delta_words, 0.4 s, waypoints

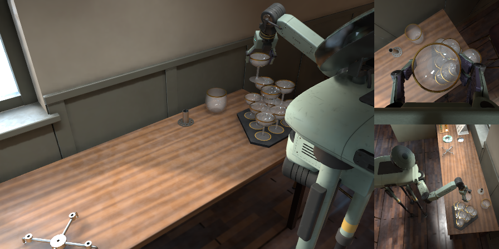R 309 524 1321, -3 89 46, 100 1 6, 89. Base. Camera 900, -1 55 84, 100 1 0

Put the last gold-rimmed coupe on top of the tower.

R right 72 down 4 away 24 cw 7 close 9 B500500500
